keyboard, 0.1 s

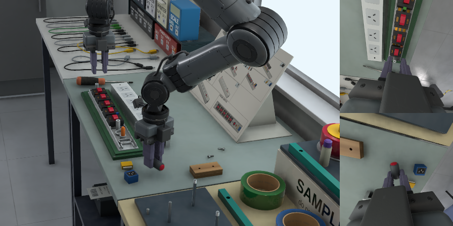R -7 748 1225, -1 100 0, -73 0 -69, 20. L -198 666 1649, 0 100 0, -94 0 -33, 25. Base. Camera 786, 2 44 90, 100 -5 0

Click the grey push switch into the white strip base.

R> d3 r3 w5 e8 x20
